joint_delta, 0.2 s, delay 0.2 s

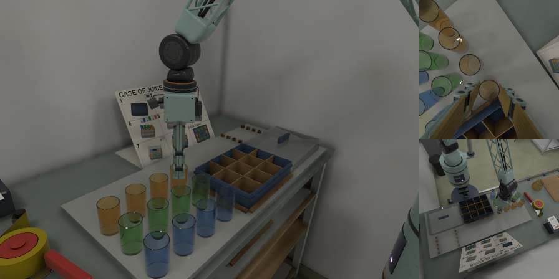R joints -21 39 108 0 33 -24, 720 266 946, 0 0 -100, 71 -71 0, 52. Torso joints 151. Camera 202 780 1363, 57 -72 -40, -77 -64 5

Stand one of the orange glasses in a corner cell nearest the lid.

R510455494500551491490
